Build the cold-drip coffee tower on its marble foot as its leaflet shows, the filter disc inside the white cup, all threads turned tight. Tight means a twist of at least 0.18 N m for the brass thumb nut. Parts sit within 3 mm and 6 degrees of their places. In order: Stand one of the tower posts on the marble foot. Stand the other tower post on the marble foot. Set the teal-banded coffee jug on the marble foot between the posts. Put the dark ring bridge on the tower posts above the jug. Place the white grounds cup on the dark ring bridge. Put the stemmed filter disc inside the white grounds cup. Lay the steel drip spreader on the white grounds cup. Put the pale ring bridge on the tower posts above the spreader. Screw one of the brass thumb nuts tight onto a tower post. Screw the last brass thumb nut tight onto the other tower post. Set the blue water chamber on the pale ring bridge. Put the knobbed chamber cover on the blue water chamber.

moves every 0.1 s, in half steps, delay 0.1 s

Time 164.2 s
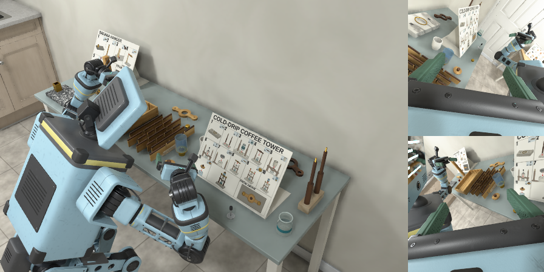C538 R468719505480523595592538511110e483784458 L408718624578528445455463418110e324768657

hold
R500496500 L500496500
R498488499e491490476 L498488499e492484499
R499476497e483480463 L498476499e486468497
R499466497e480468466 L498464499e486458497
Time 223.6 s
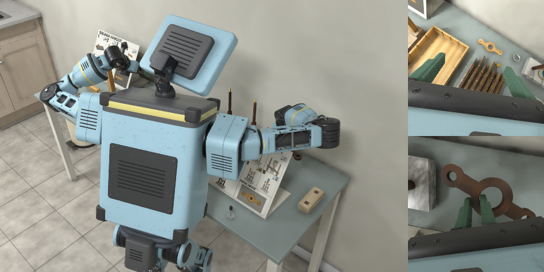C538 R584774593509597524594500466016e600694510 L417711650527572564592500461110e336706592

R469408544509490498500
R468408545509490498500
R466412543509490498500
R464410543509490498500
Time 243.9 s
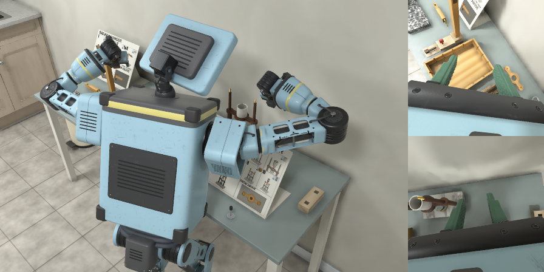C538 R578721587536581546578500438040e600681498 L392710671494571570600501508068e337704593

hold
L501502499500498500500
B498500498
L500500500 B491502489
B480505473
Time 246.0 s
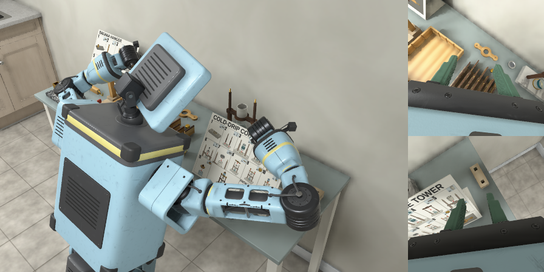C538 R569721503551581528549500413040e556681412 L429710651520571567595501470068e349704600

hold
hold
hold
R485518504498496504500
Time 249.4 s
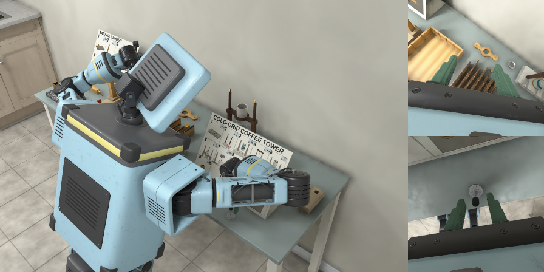C538 R520789505501600500573499432040e561702448 L429710651520571567595501470068e349704600

R500500500500500500460
hold
hold
hold
hold
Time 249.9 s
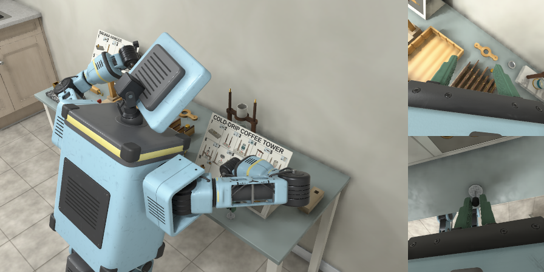C538 R520789505501600500573499432012e561702448 L429710651520571567595501470068e349704600

hold
R500496500
R502476501
R504450502501500498500
R511426514504500497500
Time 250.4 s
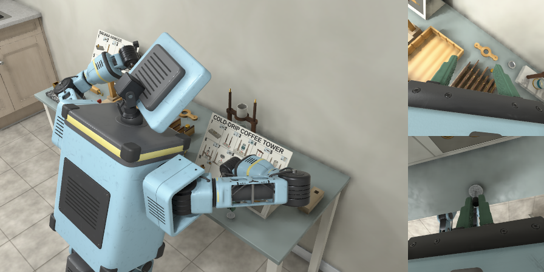C538 R521785505501600500573500432011e561699447 L429710651520571567595501470068e349704600

R517412530504502495500
R524408543505502494500e499446506
R529406550508502493500e496444509
R533406551509504491500e493448510
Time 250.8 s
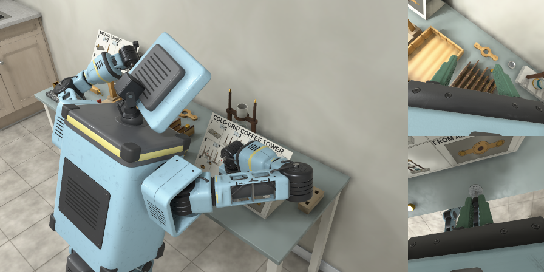C538 R525766512505600505572500431011e561688447 L429710651520571567595501470068e349704600

R532408553509504491500
R530410552509504491500
R528408553509506491500
R521404552508508493500
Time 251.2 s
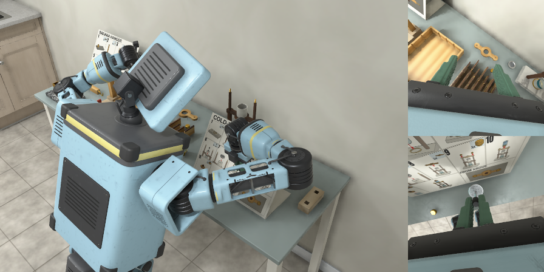C538 R532746524512599511570500428011e559679450 L429710651520571567595501470068e349703600

R518404551508508493500e485452526
R510404547506510492500e478444532
R503408544505512494500
R496422536504512495500
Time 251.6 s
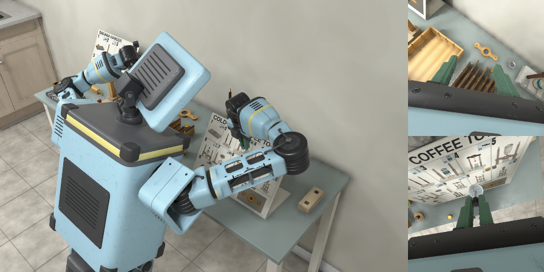C538 R535724534518597515564500423011e555668457 L429710651520571567595501470068e349704600

R493442523502510496500
R496470513
hold
R502500501
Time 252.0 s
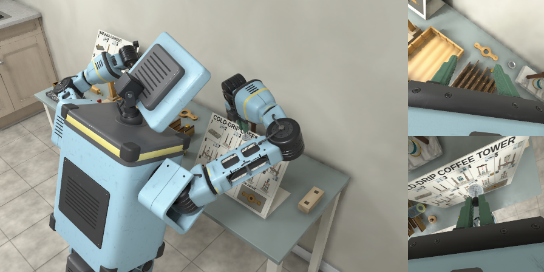C538 R534714539521597515560500420011e553664460 L429710651520571567595501470068e349703600

hold
hold
hold
B501501500
B505505500
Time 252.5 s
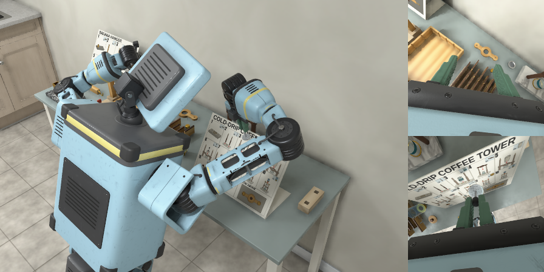C538 R534714539521597515560500420011e553664460 L429710651520571567595501470068e349703600

B510511500
B515516500
B519521500
B523525500
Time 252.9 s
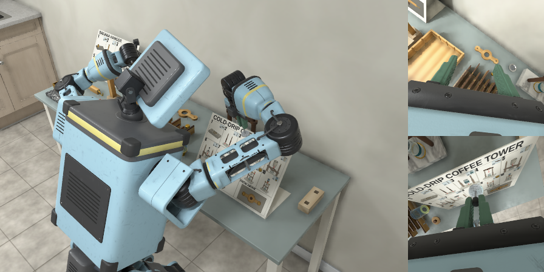C538 R533714548521597515560500420011e552664469 L428710660520571567595501470068e348703609

B526529500
B529532500
B532534500
B533536500
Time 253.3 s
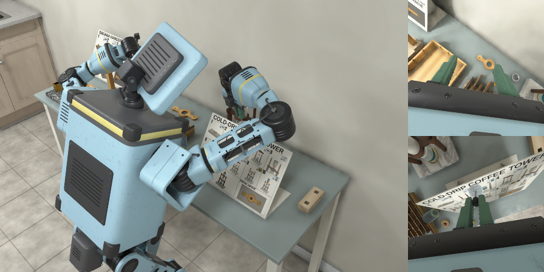C538 R532714566521597515560500420011e551664488 L427710678520571567595501470068e347703627

B533536499
B532536499
B531534500
B529532500
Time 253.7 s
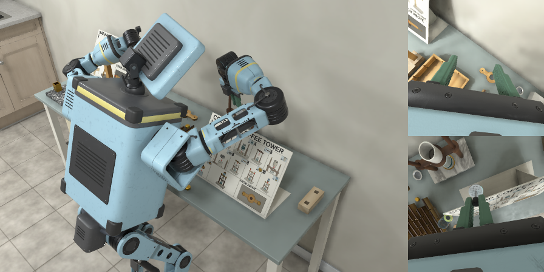C538 R530714588521597515560500420011e549664509 L425710700521571567595501470068e345703649

B527529500
B523525500
B519521500
B515516500
